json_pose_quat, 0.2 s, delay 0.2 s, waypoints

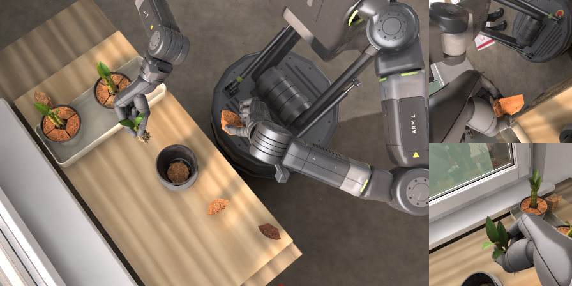R 552 2 189, 38 63 -67, 77 -62 -14, 0, tips 15 37 124, 17 51 124, 6 44 67, -10 41 60, -21 40 54. L 343 117 145, 40 -61 -69, 91 18 37, 16, tips 15 -25 124, 15 -66 125, 7 -45 63, -11 -43 56, -22 -42 51. Base. Camera 617 386 1239, -18 -23 -96, -78 62 0
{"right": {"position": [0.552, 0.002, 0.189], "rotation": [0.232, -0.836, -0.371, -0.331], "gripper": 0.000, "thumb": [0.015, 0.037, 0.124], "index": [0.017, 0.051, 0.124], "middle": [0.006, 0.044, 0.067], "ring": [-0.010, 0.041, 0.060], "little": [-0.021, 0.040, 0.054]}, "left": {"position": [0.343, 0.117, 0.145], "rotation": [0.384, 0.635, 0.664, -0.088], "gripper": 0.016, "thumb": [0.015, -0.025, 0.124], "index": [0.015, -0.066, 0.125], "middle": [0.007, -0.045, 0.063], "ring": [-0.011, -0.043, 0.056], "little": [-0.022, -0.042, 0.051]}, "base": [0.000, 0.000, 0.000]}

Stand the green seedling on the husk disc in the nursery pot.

{"right": {"position": [0.542, 0.022, 0.219], "rotation": [0.289, -0.753, -0.482, -0.342], "thumb": [0.015, 0.038, 0.123], "index": [0.017, 0.048, 0.123], "ring": [-0.010, 0.042, 0.059], "little": [-0.021, 0.040, 0.055]}, "left": {"position": [0.343, 0.117, 0.144], "gripper": 0.001, "thumb": [0.016, -0.035, 0.122], "index": [0.016, -0.056, 0.123], "middle": [0.007, -0.045, 0.062], "ring": [-0.011, -0.043, 0.055], "little": [-0.021, -0.040, 0.052]}}
